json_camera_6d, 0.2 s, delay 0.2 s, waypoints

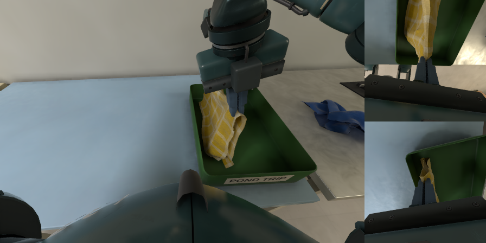R 105 -200 432, -8 69 72, 100 2 10, 3. L 109 -26 268, 29 64 72, 96 -23 -18, 2. Base. Head 3 47. Camera 1178, 0 -68 -73
{"right": {"position": [0.105, -0.200, 0.432], "rotation": [-0.056, -0.726, 0.686, 0.995, 0.016, 0.098], "gripper": 0.003}, "left": {"position": [0.109, -0.026, 0.268], "rotation": [-0.053, -0.736, 0.675, 0.957, -0.231, -0.177], "gripper": 0.002}, "base": [0.000, 0.000, 0.000], "head": [0.052, 0.819]}

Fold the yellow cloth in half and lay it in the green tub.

{"right": {"position": [0.155, -0.159, 0.479], "rotation": [-0.055, -0.724, 0.688, 0.996, 0.010, 0.090], "gripper": 0.006}, "left": {"position": [0.159, 0.014, 0.316], "rotation": [-0.055, -0.736, 0.675, 0.956, -0.235, -0.178], "gripper": 0.000}, "base": [-0.001, 0.001, 0.000], "head": [0.052, 0.819]}
